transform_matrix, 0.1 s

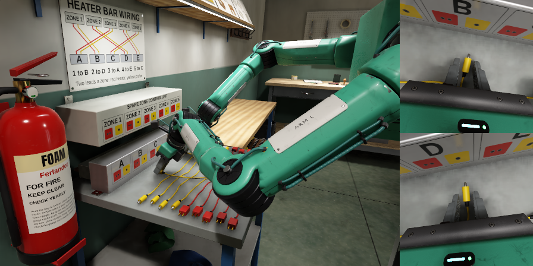R 716 -132 18, 50 0 -86, 0 -100 0, 24. L 715 76 21, 50 0 -87, -1 -100 0, 25. Base. Camera 272 812 424, 35 -89 -30, -93 -38 3
right matrix: 0.864 -0.004 0.503 0.716 -0.002 -1.000 -0.004 -0.132 0.503 0.002 -0.864 0.018; gripper: 0.024
left matrix: 0.866 -0.010 0.500 0.715 -0.009 -1.000 -0.005 0.076 0.500 -0.001 -0.866 0.021; gripper: 0.025
base: 0.000 0.000 0.000

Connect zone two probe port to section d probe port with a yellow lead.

right matrix: 0.864 -0.056 0.501 0.719 -0.048 -0.998 -0.029 -0.132 0.502 0.001 -0.865 0.016
left matrix: 0.865 -0.063 0.499 0.714 -0.055 -0.998 -0.031 0.076 0.500 -0.001 -0.866 0.016
